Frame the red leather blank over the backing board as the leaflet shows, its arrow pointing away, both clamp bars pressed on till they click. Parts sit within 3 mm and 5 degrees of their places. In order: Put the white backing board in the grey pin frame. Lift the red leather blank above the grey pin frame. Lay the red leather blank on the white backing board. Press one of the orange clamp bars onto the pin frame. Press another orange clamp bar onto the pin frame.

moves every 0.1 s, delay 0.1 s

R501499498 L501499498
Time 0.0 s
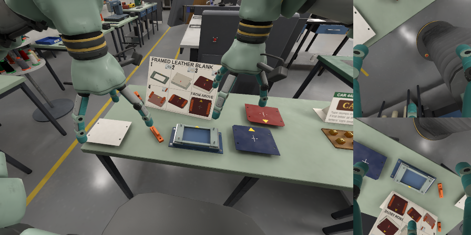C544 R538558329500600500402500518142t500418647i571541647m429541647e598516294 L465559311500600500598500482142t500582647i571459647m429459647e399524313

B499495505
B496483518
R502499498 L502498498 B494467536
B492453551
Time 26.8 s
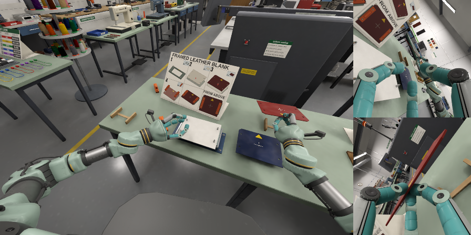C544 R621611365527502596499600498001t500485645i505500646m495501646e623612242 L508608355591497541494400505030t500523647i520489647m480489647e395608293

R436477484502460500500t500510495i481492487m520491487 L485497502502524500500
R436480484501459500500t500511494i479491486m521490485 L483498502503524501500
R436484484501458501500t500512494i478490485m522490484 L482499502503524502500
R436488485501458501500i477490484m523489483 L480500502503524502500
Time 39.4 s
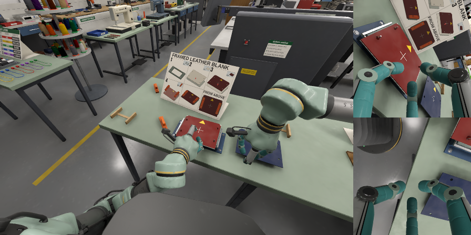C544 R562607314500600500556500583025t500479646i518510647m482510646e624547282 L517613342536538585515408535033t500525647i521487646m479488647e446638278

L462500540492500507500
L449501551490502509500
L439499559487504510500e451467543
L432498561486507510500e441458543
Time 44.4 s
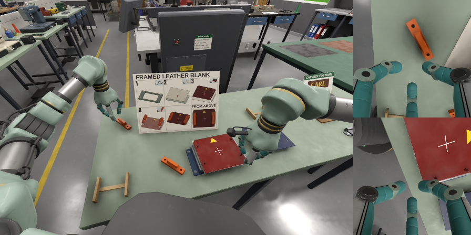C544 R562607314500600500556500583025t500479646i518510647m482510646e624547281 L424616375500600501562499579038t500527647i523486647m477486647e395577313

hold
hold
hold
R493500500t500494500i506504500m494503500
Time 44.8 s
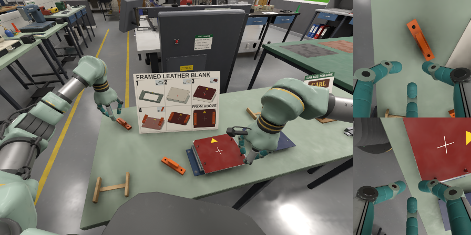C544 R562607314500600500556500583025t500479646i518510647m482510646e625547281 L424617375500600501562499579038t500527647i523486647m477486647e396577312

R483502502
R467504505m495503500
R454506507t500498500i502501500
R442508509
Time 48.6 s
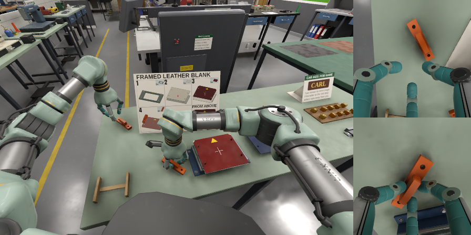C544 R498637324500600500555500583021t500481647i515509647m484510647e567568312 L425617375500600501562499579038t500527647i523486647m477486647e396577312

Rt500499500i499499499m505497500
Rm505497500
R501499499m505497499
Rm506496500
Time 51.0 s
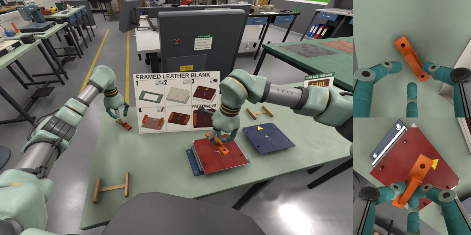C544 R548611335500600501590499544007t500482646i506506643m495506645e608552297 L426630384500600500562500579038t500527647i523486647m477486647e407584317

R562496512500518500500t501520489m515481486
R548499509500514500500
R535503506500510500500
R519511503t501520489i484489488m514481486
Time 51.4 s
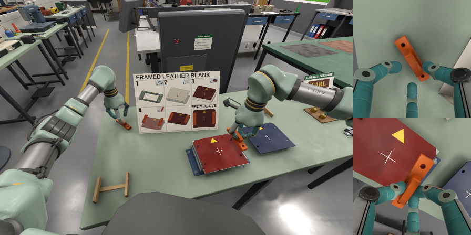C544 R565610339500600501596499528007t500482646i506506643m495506645e616551291 L426630384500600500562500579038t500527647i523486647m477486647e407584317

R509518501500503499500t500520490m520486484
R502521499
R500518499e498515502
R500511498e498513501
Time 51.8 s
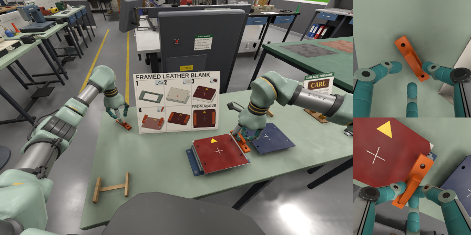C544 R569616340501600500597499525007t500482646i506506643m495506645e618554289 L426630384500600500562500579038t500527647i523486647m477486647e407584317

R500505499e499508501
hold
hold
hold
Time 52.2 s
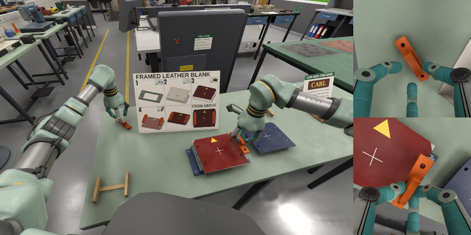C544 R569618340501600501597499525007t500482646i506506643m495506645e617555289 L426629384500600500562500579038t500527647i523486647m477486647e407583317

hold
hold
L501498497
R499499498 L502498497
hold
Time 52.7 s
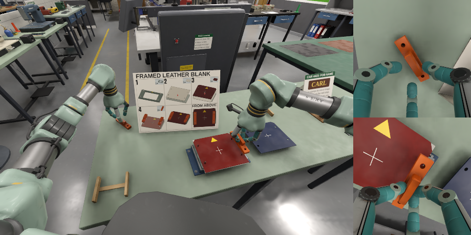C544 R569617340501600501597499525007t500482646i506506643m495506645e617555289 L426628384500600500562500579038t500527647i523486647m477486647e407584317

hold
hold
R500499499500500501500
R500502500499501503500
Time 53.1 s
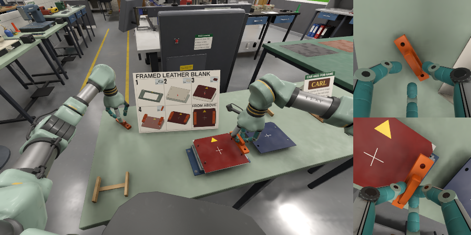C544 R568617340501600501597499525007t500482646i506506643m495506645e617555289 L427628384500600500562500579038t500527647i523486647m477486647e406584317

R501504500497502505500
R501507500i484488488m519484484
R501507499
R500507499500501501500
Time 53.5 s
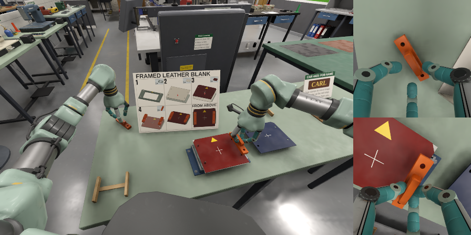C544 R568619340497600498597503523007t500482646i506506644m495506645e618557289 L427628384500600500562500579038t500527647i523486647m477486647e406584317

R500507498
R500507498
R501508498
R501507499
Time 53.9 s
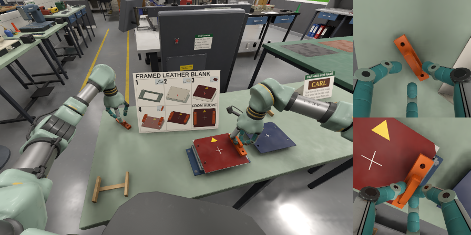C544 R568622340496600498597504522007t500482646i506506644m495506645e618559289 L427628384500600500562500579038t500527647i523486647m477486647e407584317

R501507499
R500507499
R500507499
R500508499
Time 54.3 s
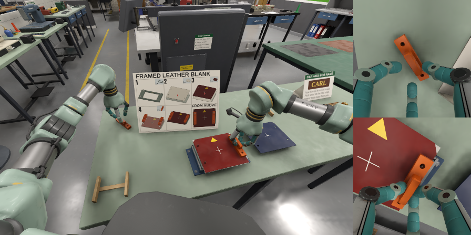C544 R568624340496600498597504522007t500482646i506506643m495506645e618560289 L427628384500600500562500579038t500527647i523486647m477486647e406584317

R500510499
hold
hold
Rm520485484
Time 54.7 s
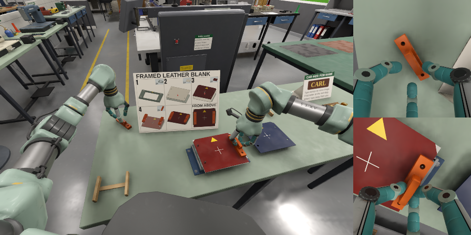C544 R569625341496600499597504522007t500482646i506506643m495506645e618561289 L427628384500600501562500579038t500527647i523486647m477486647e407584318

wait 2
L500506500
L500513500499500500500
L499519500
L500519500t500495500i497502500m504502500
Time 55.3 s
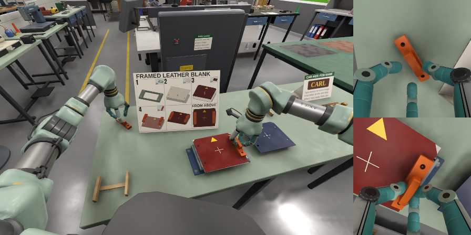C544 R568625341496600499597504522007t500482646i506506643m495506645e618561290 L426630385500600500562500579038t500527647i523486647m477486647e407585318

L499514500t500494500i496503500m505503500
L500508499t500494500
Lt500494500i496503500m505503500
L501500499t500494500i496502500m505503500
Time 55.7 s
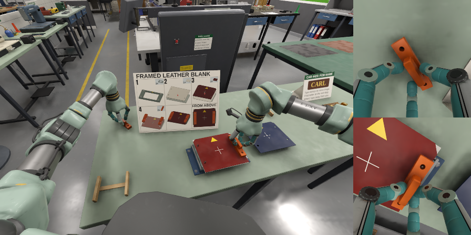C544 R568625341496600498597504522007t500482646i506506643m495506645e618561290 L426636385500600499562500579029t500521647i520488647m481489647e409587317

Lt500494500i496502500m505503500
Lt500499500i495502500m505503500
Lt500500499i495503500m500501499
Li495504500
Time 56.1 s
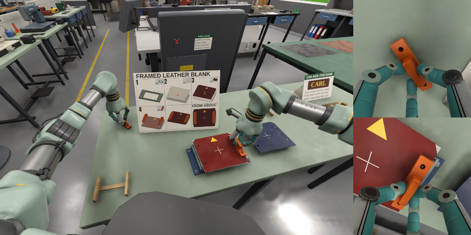C544 R568625341496600498597504522007t500482646i506506643m495506645e618561290 L426636385500600500562500579021t500517648i516490647m485490648e409587317

Li495504499
Li494504499
Li494504499
Li497503499
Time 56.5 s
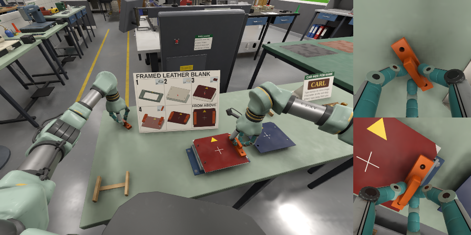C544 R569625341496600498597504522007t500482646i506506643m495506645e618561290 L426636385500600500562500579019t500519647i512492648m484491646e409587317

Lt500491496i491507494m509505496
Lt500484492i483512487m517510490
Lt500479489i478515482m523513485
Li482515485m516511489
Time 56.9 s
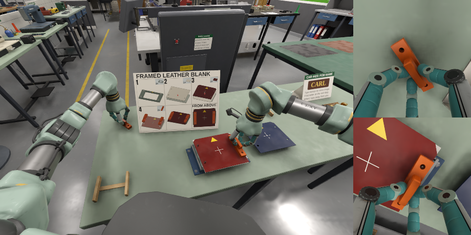C544 R568625341496600498597504522007t500482646i506506643m495506645e618561290 L426636385500600500562500579011t500518646i507493646m490493644e409587317

Lt500479489i486516488m511511492
Li487516488m514511489
L501498501t500480490i488516489m514511490
hold
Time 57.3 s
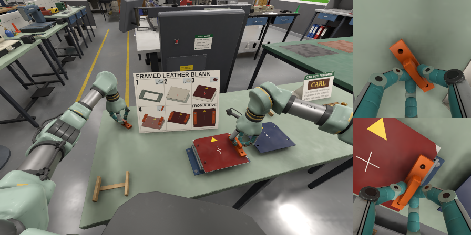C544 R568625341496600498597504522007t500482646i506506643m495506645e618561289 L426636385500600500562500579008t500517646i504493644m493493643e409587317

hold
Li488517489m514512489
L500499499
Li489518489
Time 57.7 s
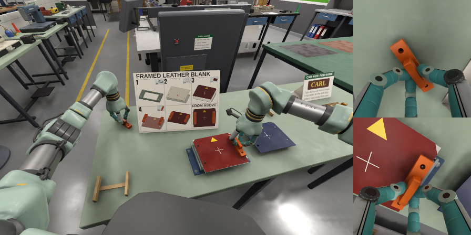C544 R568625341496600498597504522007t500482646i506506643m495506645e618561289 L426636385500600500562500579008t500517646i505493644m493493643e409587318

Rt500510496i492494495m511492493 L500494498
R500506499t500501500i499500500m501500500 L500486496
R500504499t500498500i501501500m499501500 L500473490i490518489m513513489
R500502498t500497500i502501500m498501500 L502460481
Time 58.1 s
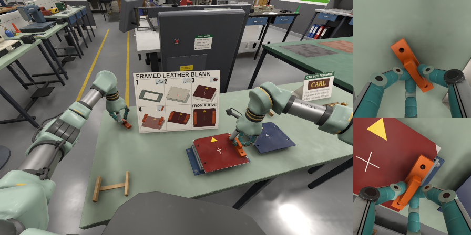C544 R568625341496600498597504522009t500481646i506507644m495507645e618561289 L426634384500600500562500579007t500518646i505493644m493493643e407586317

R500499498t500497500i503501500m497502501 L507456466
R500495498t500492500i509504501m488506501 L513460449t500480490i482514486m513511490
R500488498t500491500i512505502m480509502 L520469434
R500480498t500495500i512505502m480508501 L525475427499501499500
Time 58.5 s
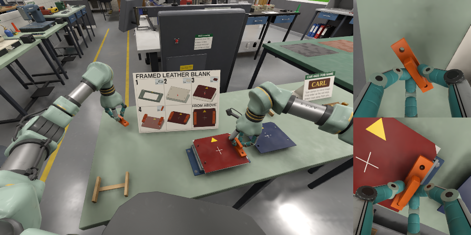C544 R568625340496600498597504522016t500477646i510509644m492509645e617560289 L428622375500600500562500579007t500518647i505494644m494493643e398581313

R500470498t500500501m490503501 L533479428499503499500
R500461499t500502500i505501501m498500500 L542481435499505499500
R501459499 L554484446499509499500
R501463500m502499500 L564488458499512499500
